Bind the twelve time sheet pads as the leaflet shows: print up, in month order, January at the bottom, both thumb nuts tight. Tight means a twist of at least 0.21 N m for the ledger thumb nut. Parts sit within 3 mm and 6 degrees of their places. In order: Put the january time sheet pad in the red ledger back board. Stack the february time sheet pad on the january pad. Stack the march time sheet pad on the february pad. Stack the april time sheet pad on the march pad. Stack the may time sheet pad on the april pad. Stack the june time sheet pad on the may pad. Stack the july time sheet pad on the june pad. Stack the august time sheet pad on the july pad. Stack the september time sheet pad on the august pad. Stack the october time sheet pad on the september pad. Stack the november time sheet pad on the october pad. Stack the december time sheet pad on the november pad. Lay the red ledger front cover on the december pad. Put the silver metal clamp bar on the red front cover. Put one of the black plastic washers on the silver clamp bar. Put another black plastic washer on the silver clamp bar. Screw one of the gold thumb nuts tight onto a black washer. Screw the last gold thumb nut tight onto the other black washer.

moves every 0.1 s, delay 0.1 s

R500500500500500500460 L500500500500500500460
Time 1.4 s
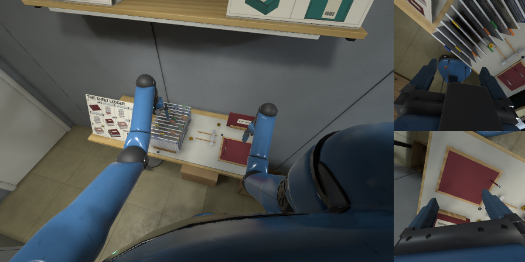C554 R581683364500600500404500472094e558649292 L449657381500600500596500528094e447617303 E483555

R501501504503500496460 L494499500501499500460
R503503511506499491460 L485498502503498500460
R505501521512497482500 L472497503506497500500
R507496532520495473460 L459495503509496501500
R503483540526491467460 L449493501510495501460
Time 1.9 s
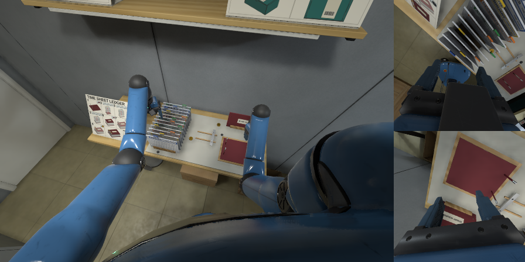C554 R583683371520597513407523470061e555650290 L440656382500600507595498532072e443619302 E483555

R497466545529486463463 L446491499510495501471
R486452543530482464500 L445491496511495502500
R474444539528480467500 L446491493511494504500
R465442532526479471500 L447492489510494504500
R458443525523479474500 L448492486509494504500
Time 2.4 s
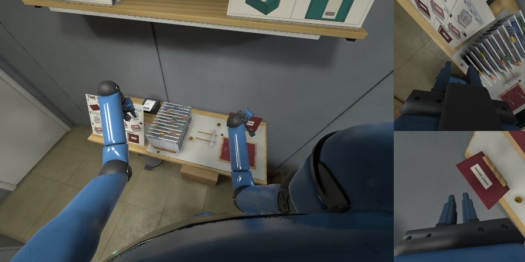C554 R577661394557550566452585478017e548653279 L411651381494596526591494541036e432626295 E483555

R452446517521480477500 L448492483509494505500
R447448512519480478500 L449492480509494505500
R444451506518480480500 L450493476508494506500
R441454501517481481500 L451493473507494506500
R439458496516481482500 L453493470507494506500
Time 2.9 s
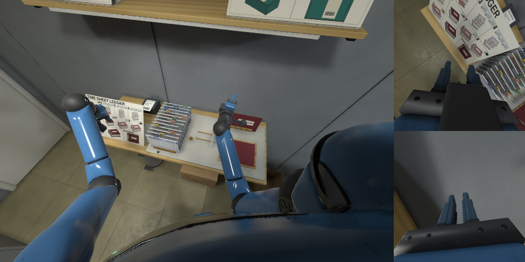C554 R549633401536500593496600502017e546654272 L382647370482590540587495550036e422633284 E483555

R438462492515481482500 L456493467507494506500
R437465487514481482500 L458494464506493507500
R437467483514481483500 L459494462505493507500
R436471479513481483500 L462495460504493507500
R436475475513481483500 L464495458504493507500
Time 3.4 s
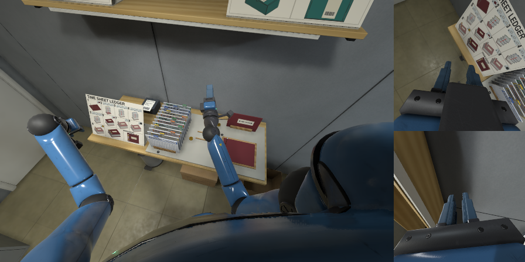C554 R515614395498469595523592531017e545655269 L358644351467581548580498559036e416640271 E483555

R437478471513481483500 L467496455504493508500
R436482468512481483500 L469496453503493508500
R437485464512482483500 L473496451502493507500
R439488461512482483500 L475496450502492507500
R441492458512482482500 L478497448501492507500
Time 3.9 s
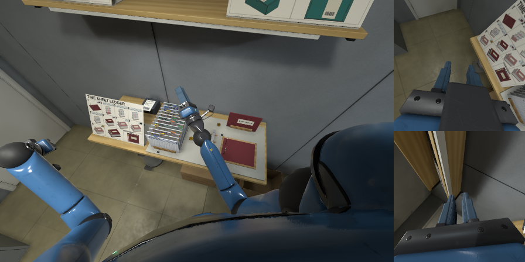C554 R480604379455457579535573559017e544655267 L341641326450573547572505570036e417646256 E483555

R442495455512481481500 L481497447501492507500
R444499453512481481500 L485497446500492507500
R446502451512482481500 L488498445499492508500
R449506448513483479500 L492498444499492507500
R452511446513483478500 L495498444499491506500
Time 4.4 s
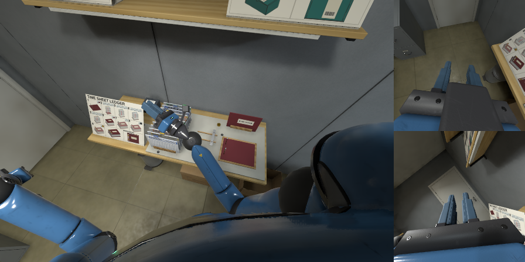C554 R448604354419466549532545584017e542655268 L332640296434564539559513579036e423652243 E483555

R456516445513482477500 L498498446498491506500
R460522444514482475500 L500498450498492506500
R468526448513485475500 L502498461498494505500
R477527454512487476500 L502498473498495503500
R485523465510490480500 L501499485
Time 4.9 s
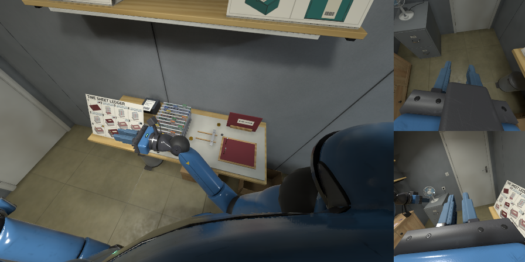C554 R427615325401500517517511598017e538654270 L331639270423558528547520586036e434654233 E483555

R492516477506494486500 L501500495
R496510488503496492500
hold
R500500499500500499500
hold
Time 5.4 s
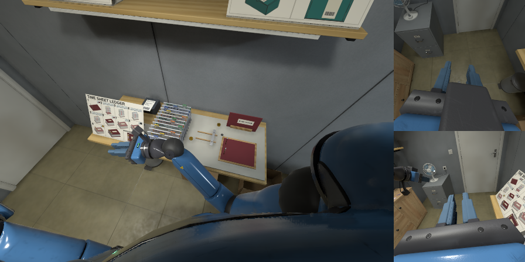C554 R423622317402517509510500600017e535654270 L331639267423558526545521587036e436655232 E483555

hold
hold
B501497499
B504490497
B509480494
B513470490
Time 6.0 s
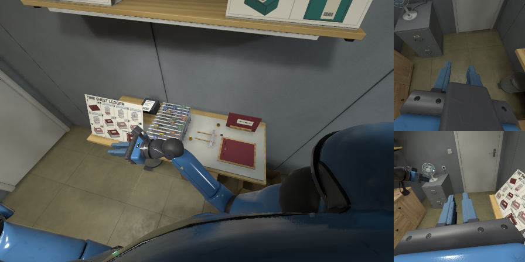C554 R424622317402518510510500599017e536654271 L331639268423558526545521587036e437655233 E483555

B516461487
B519453485
B522447483
B524443481
B524441480
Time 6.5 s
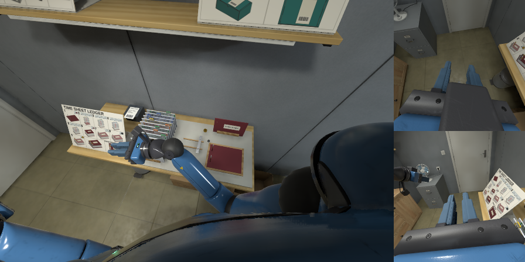C554 R423622317402517510510500599017e535654270 L331639267423558526545521587036e436655232 E483555

R500500500 B524440481
B524441481
B524443481
B522447482
B520453485
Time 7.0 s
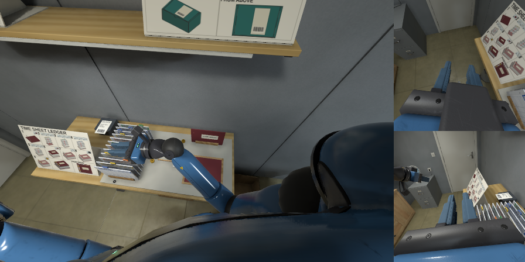C554 R423622317402517510510501599017e535654270 L331639267423558526545521587036e436655232 E483555

B516461487
B513470490
B509479493
B505489496
hold
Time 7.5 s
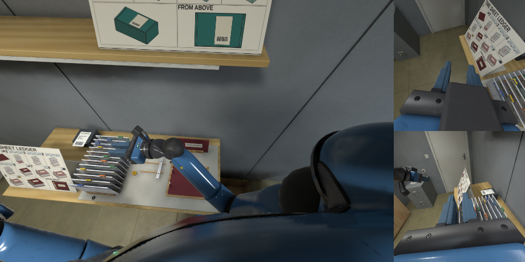C554 R423621316402517510510501600017e534654269 L331638267422557526545522587036e435655232 E483555

hold
hold
hold
hold
hold
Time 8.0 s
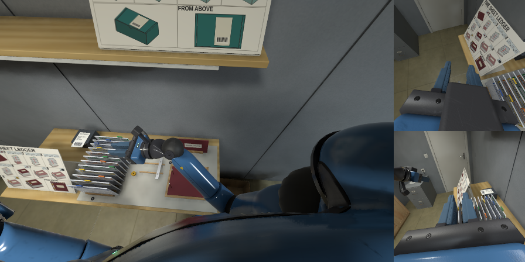C554 R424622317402517510510500600017e536654271 L331639268423558526545521587036e437655233 E483555

R501501501 L501501501
R500505499e500505500 L500505499e500505500
R499511499e500512500 L499512499e499512500
R499517499e499518500 L499517499e499518500
R500521500e500520500 L500521500e500520500
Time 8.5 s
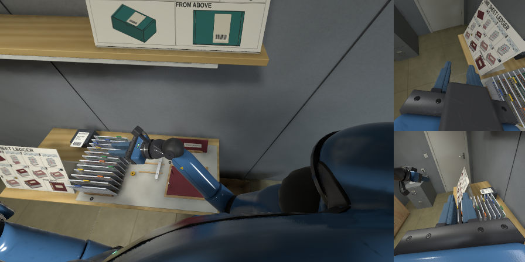C554 R423622317402517510510500599017e535654270 L331639267423558526545521587036e436655232 E483555

R500525501e502521498 L501525501e503521499
R501525501e502521499 L501524501e503521499
R501522500e501521499 L500521500e501521500
R500520499e500520500 L500519499e499520500
R499520499e500520500 L499520499e500520500
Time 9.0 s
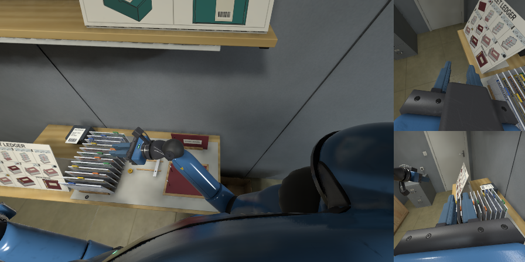C554 R423623317402517510510501599017e536654269 L331640267423558526545521587036e437655232 E483555

R500520500e500520500 L499521500e500520500
R500519500e500520500 L500519500e499520500
R501519500e500520500 L501518500e500520500
R501519500e500520500 L501519500e500520500
R500520500e500520500 L500520500e500520500
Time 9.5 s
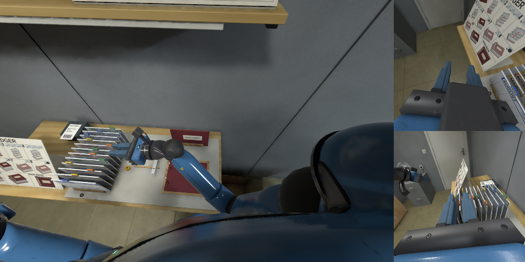C554 R423623317402517510510500599017e536654269 L331640267423558526545521587036e437655232 E483555

R500519500e499520500 L500519500e499520500
R500519500e499520500 L500519500e499520500
R500520500e500520500 L500520500e500520500
R500520500e500520500 L500520500e500520500
R500519500e499520500 L500519500e499520500
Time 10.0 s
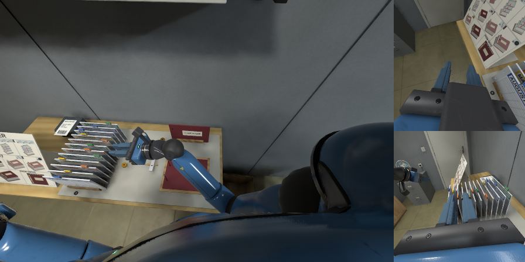C554 R423623317402517510510500599017e536654269 L331640268423558526545521587036e437655232 E483555

R500515500e498520502 L500515500e497520501
R500509500e497516502 L500509500e496516501
R500504500
hold
hold
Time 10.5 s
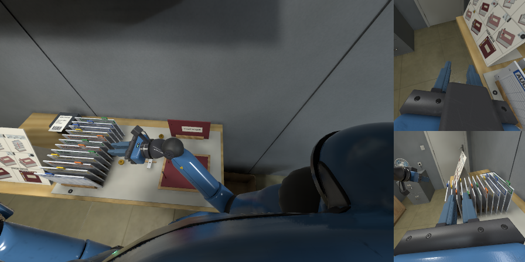C554 R423621317402517510510500599017e535654270 L331638268423558526545521587036e436655232 E483555

L501501499
hold
E502500
E519503
E548507
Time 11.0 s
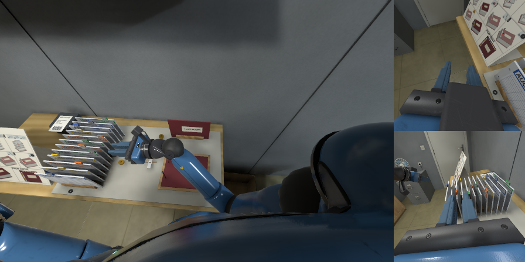C554 R423622317402517510510500599017e535654270 L331639268423558526545521587036e436655233 E483555

E579512
E601515
E604515
E587512
E555508
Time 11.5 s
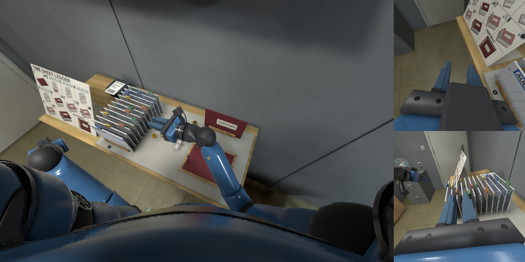C557 R462621341414517547548500588017e547653254 L358638331439558554575521562036e441654258 E506558

hold
L500500500
hold
hold
hold
